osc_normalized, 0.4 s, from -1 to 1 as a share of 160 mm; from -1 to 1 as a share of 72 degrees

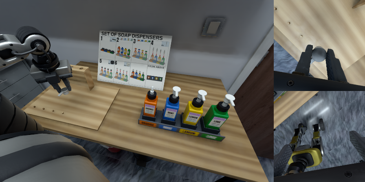R 310 -211 445, 0 0 -100, 0 -100 0, 110. L 223 514 148, 9 16 -98, 86 -51 -1, 26. Base. Head 37 42. Camera 107 50 471, 59 45 -67, 60 -80 0

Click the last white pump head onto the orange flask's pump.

[0.000, 0.000, 0.000, 0.000, 0.000, 0.000, -1.00, 0.306, -0.495, 0.169, 0.000, 0.000, 0.000, 0.72, 0.000, 0.000, 0.000, 0.000, 0.000]
